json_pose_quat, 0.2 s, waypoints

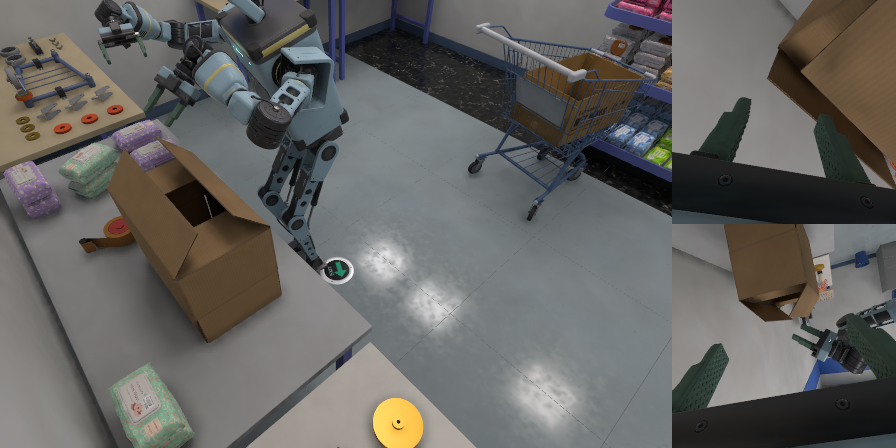R 491 -202 462, 1 91 -41, -100 1 -1, 110. L 483 266 476, 78 21 -58, -50 77 -39, 60. Base. Camera 543 1384 1098, -33 -60 -73, -87 49 -1
{"right": {"position": [0.491, -0.202, 0.462], "rotation": [0.389, -0.594, 0.594, 0.378], "gripper": 0.110}, "left": {"position": [0.483, 0.266, 0.476], "rotation": [0.454, -0.333, 0.824, -0.053], "gripper": 0.060}, "base": [0.000, 0.000, 0.000]}

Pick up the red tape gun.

{"base": [-0.003, -0.033, -0.017]}
